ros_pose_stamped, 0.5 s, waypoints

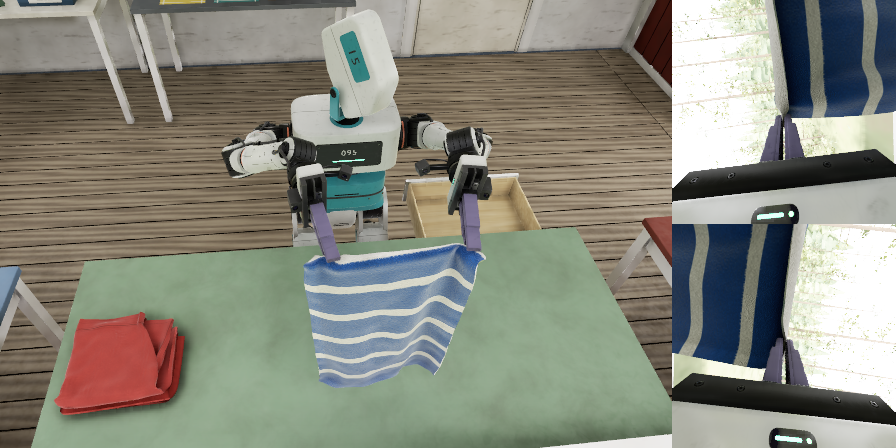R 763 -118 1439, 98 17 -8, 9 0 100, 6. L 766 133 1440, 98 -18 -9, -9 0 -100, 4. Base. Camera 1282 -177 2125, -65 8 -75, 11 99 1
right_pose: {position: {x: 0.7634, y: -0.1181, z: 1.4393}, orientation: {x: 0.479, y: 0.559, z: 0.521, w: 0.432}}
right_gripper: {position: 0.0060}
left_pose: {position: {x: 0.7658, y: 0.1330, z: 1.4401}, orientation: {x: -0.476, y: 0.563, z: -0.524, w: 0.426}}
left_gripper: {position: 0.0042}
base: {forward: 0.0000, left: 0.0000, turn_left: 0.000}

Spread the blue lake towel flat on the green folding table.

right_pose: {position: {x: 0.7802, y: -0.1199, z: 1.4282}, orientation: {x: 0.481, y: 0.558, z: 0.520, w: 0.433}}
right_gripper: {position: 0.0071}
left_pose: {position: {x: 0.7829, y: 0.1346, z: 1.4289}, orientation: {x: -0.477, y: 0.562, z: -0.525, w: 0.427}}
left_gripper: {position: 0.0000}
base: {forward: -0.0001, left: 0.0000, turn_left: 0.000}
